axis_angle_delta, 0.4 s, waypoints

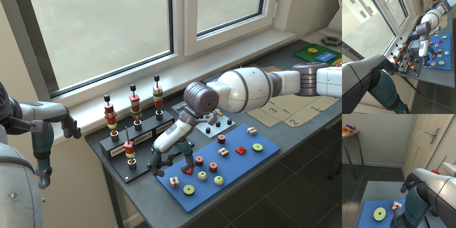R 617 108 859, -28 20 -94, 57 82 0, 31, tips 24 22 135, 24 94 136, 9 54 93. L 693 384 1117, 0 0 -100, -54 84 0, 119, tips 22 14 152, 30 -130 154, 6 -130 154. Base. Camera 207 548 1576, 53 -57 -62, -75 -66 -3

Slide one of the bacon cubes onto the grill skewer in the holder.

right position: -0.6 -0.4 -0.9; rotation: 0.07 0.24 0.97 1.4; gripper: 3.1; thumb: 0.0 0.0 0.1; index: 0.0 0.0 0.0; middle: 0.0 0.0 0.0
left position: 0.0 0.0 0.0
base: 0.0 0.0 0.0
